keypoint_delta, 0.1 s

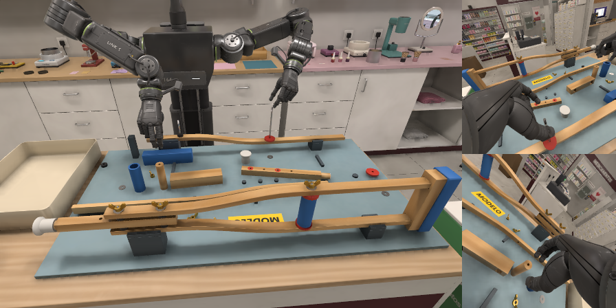R -215 382 651, 0 100 1, 7 1 -100, 36, tips 13 15 104, 20 64 105, 6 63 105, -9 34 55, -18 33 50. L 142 339 832, -50 86 -4, -7 0 100, 32, tips 13 -8 105, 13 -69 105, 5 -37 62, -8 -34 55, -18 -33 50. Base. Camera 551, -1 55 83, 100 1 0

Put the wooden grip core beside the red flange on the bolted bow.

R497533473499501494499500503t500500500m500500500l500500500 L500500500500500504500500495t500500500i500501500m500500500r500500500l500500500 B500500500
